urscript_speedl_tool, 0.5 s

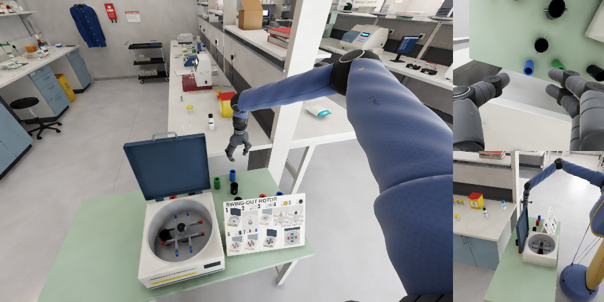R 69 712 800, 1 100 9, -90 5 -44, 61, tips 0 -43 177, 15 41 178, -15 41 178. Base. Head -11 40. Camera 1019, 0 65 76, 100 0 0

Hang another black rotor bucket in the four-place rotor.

speedl(in_tool([0.060, 0.048, 0.171, -0.06, 0.09, -0.72]), a=5)
rq_move(153)
set_thumb([0.000, 0.000, 0.000])
set_index([0.000, 0.000, 0.000])
set_middle([0.000, 0.000, 0.000])
set_base([0.000, 0.000, 0.000])
set_head([0.00, 0.00])
